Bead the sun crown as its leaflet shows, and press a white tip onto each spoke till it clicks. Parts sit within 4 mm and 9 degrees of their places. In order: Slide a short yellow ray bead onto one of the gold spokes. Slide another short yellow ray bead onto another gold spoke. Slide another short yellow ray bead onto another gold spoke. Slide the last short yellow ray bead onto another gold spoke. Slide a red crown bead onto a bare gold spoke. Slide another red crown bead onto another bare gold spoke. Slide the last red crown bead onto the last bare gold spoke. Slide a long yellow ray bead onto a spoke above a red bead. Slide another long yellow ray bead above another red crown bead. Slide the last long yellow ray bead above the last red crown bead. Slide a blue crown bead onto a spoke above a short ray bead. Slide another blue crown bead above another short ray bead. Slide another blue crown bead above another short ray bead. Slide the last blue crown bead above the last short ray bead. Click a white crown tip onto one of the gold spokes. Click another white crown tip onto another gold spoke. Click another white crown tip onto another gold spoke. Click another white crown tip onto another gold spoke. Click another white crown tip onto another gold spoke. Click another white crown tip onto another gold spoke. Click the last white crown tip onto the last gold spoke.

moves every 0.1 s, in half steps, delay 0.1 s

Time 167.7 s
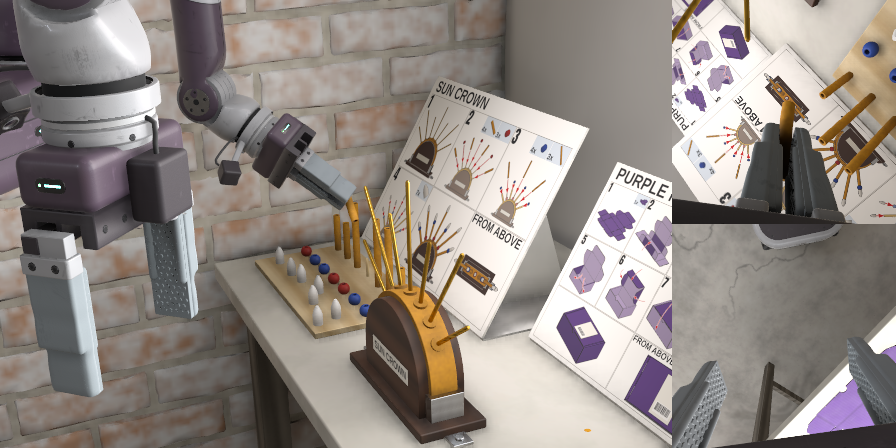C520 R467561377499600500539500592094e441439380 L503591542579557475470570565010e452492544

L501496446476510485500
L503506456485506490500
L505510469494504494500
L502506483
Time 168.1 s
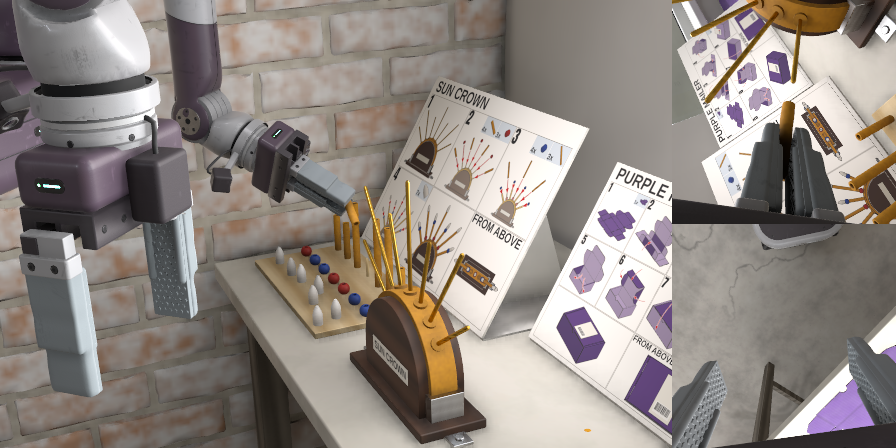C520 R467561377499600500539500592094e441439380 L503591532581545463480581555010e453498544

hold
hold
hold
L504504500
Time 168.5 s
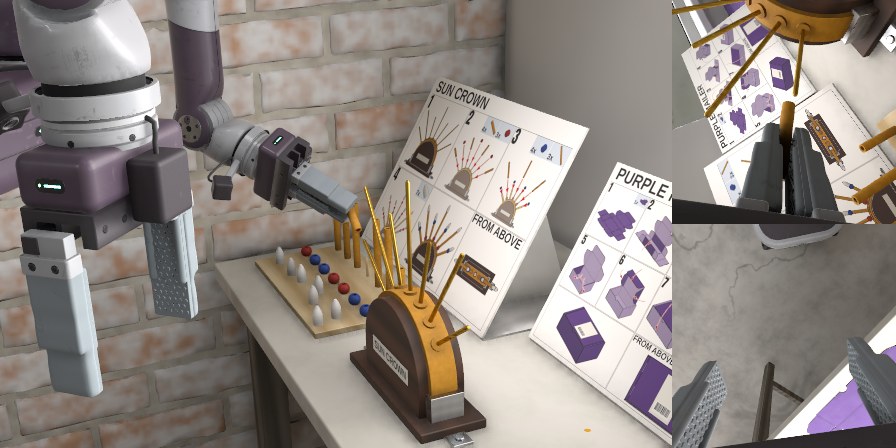C520 R467561377499600500539500592094e441439380 L503592531581545463481581555010e453499544

L510510498502500501500
L509510496
L505508491
L502506488
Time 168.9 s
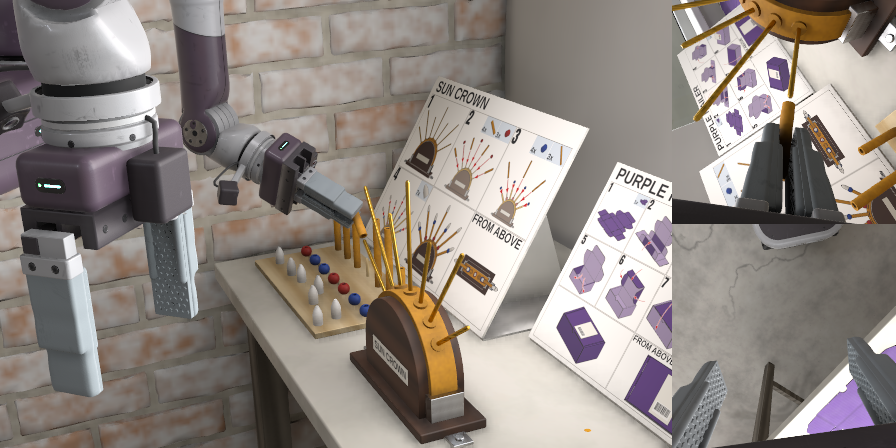C520 R467561377499600500539500592094e441439380 L505594531581545463480581556010e455501544

L501506485
L502510483
L507514479
L511520472
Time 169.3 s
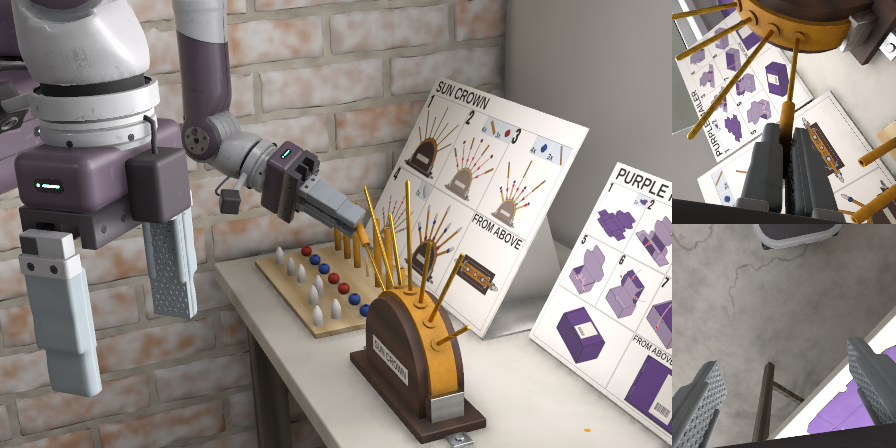C520 R467561377499600500539500592094e441439380 L506597527581545463480581556010e456503543

L512526465
L514528460
L514530457
L513528462
